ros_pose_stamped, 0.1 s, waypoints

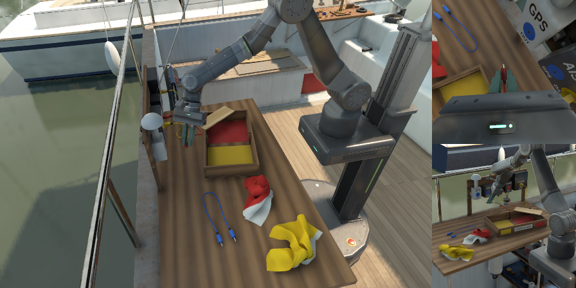R 687 45 134, 25 38 -89, 89 -46 6, 12. Base. Camera 674 789 765, -9 -74 -66, -98 17 -5
pose: {position: {x: 0.6873, y: 0.0446, z: 0.1341}, orientation: {x: -0.827, y: -0.511, z: -0.212, w: 0.097}}
gripper: {position: 0.0116}
base: {forward: 0.0000, left: 0.0000, turn_left: 0.000}

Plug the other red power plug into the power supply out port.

pose: {position: {x: 0.6844, y: -0.0135, z: 0.1800}, orientation: {x: -0.889, y: -0.391, z: -0.233, w: 0.039}}
gripper: {position: 0.0000}
base: {forward: -0.0002, left: -0.0003, turn_left: 0.000}
